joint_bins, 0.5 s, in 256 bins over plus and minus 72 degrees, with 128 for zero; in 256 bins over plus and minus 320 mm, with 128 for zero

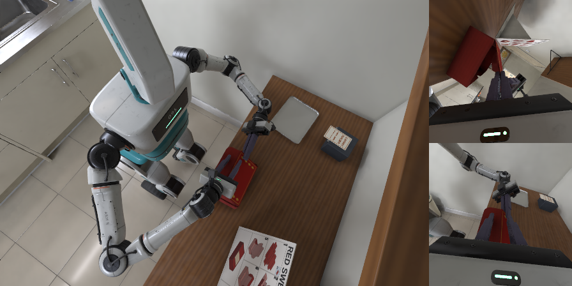R joints 64 49 -65 118 -74 47 -40, 406 17 947, 4 87 -49, 99 2 12, 38. L joints 20 48 -29 105 -51 54 -126, 435 73 903, 12 -99 -11, 66 0 75, 3. Torso joints 279. Base. Camera 446 -281 1785, -16 36 -92, 87 50 4

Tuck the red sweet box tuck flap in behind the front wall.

118 130 125 131 116 117 116 76 119 125 133 130 126 128 108 0 128 128 128 128
